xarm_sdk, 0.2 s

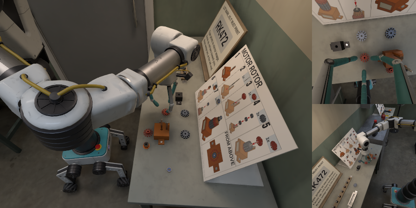R 530 -162 53, 0 0 -100, -72 -69 0, 50, tips 0 -31 200, 27 15 199, -27 16 200. Base. Camera 463 -639 610, 4 66 -75, 100 -9 -3
arm.set_servo_cartesian([530.0, -161.9, 52.6, 179.9, 0.2, -46.3])
arm.set_gripper_position(242)
arm.move_thumb(0.0, -31.1, 199.9)
arm.move_index(27.0, 15.4, 199.4)
arm.move_middle(-27.4, 16.0, 199.9)
base.move(0.0, 0.0, 0.0)

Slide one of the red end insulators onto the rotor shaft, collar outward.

arm.set_servo_cartesian([533.9, -165.8, 42.3, 180.0, 0.0, -46.2])
arm.move_thumb(0.0, -31.0, 200.0)
arm.move_index(27.5, 15.2, 199.8)
arm.move_middle(-27.4, 15.9, 199.9)
base.move(0.0, 0.1, 0.0)
